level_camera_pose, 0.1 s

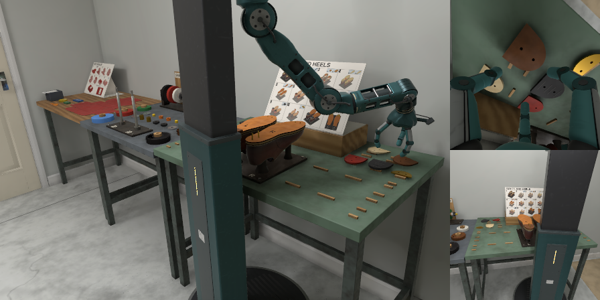R 610 487 1226, -11 99 12, -72 0 -69, 88, tips 0 -53 153, 45 26 153, -45 26 153. Base. Camera 553, -2 35 94, 100 6 0
R652622556489599512428500431088t500500500i500500500m500500500 B500500500

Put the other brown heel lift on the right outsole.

R652621556489599512428500431088 B507500499
